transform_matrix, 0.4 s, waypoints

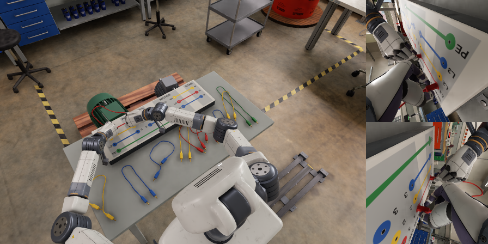R 754 -70 67, 79 2 -62, -1 100 2, 7, tips 17 32 124, 15 63 125, 7 45 63, -10 43 56, -22 42 51. L 755 65 70, 79 6 -62, 0 100 9, 7, tips 15 -31 124, 16 -61 126, 7 -45 63, -10 -43 56, -22 -42 51. Base. Camera 15 151 1043, 46 -37 -81, -60 -80 2
right matrix: -0.619 -0.009 0.786 0.754 0.007 1.000 0.017 -0.070 -0.786 0.015 -0.618 0.067; gripper: 0.007; thumb: 0.017 0.032 0.124; index: 0.015 0.063 0.125; middle: 0.007 0.045 0.063; ring: -0.010 0.043 0.056; little: -0.022 0.042 0.051
left matrix: -0.619 -0.003 0.786 0.755 0.072 0.995 0.061 0.065 -0.782 0.095 -0.616 0.070; gripper: 0.007; thumb: 0.015 -0.031 0.124; index: 0.016 -0.061 0.126; middle: 0.007 -0.045 0.063; ring: -0.010 -0.043 0.056; little: -0.022 -0.042 0.051
base: 0.000 0.000 0.000

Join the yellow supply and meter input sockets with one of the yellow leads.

right matrix: -0.677 -0.022 0.736 0.670 -0.015 1.000 0.016 -0.070 -0.736 0.000 -0.677 0.100; gripper: 0.013; thumb: 0.015 0.027 0.124; index: 0.015 0.066 0.125; middle: 0.007 0.045 0.072; ring: -0.010 0.041 0.063; little: -0.021 0.039 0.058
left matrix: -0.677 -0.010 0.735 0.671 0.051 0.997 0.061 0.071 -0.734 0.079 -0.675 0.102; gripper: 0.013; thumb: 0.015 -0.027 0.124; index: 0.016 -0.067 0.126; middle: 0.006 -0.044 0.072; ring: -0.010 -0.040 0.065; little: -0.022 -0.039 0.058
